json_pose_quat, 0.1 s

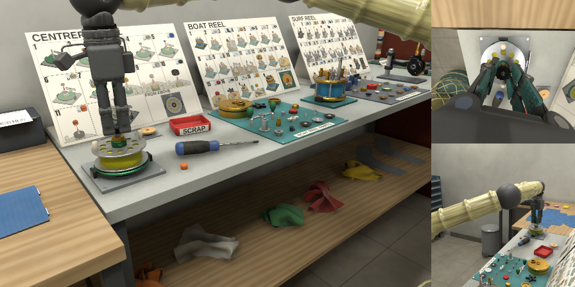R 898 -59 110, 0 -1 -100, 43 -90 1, 27. Base. Camera 641 521 313, 10 -91 -39, -100 -9 -3
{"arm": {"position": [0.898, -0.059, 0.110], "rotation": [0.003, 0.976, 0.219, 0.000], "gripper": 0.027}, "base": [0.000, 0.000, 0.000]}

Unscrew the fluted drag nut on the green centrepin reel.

{"arm": {"rotation": [-0.001, 0.902, 0.433, -0.002], "gripper": 0.001}}
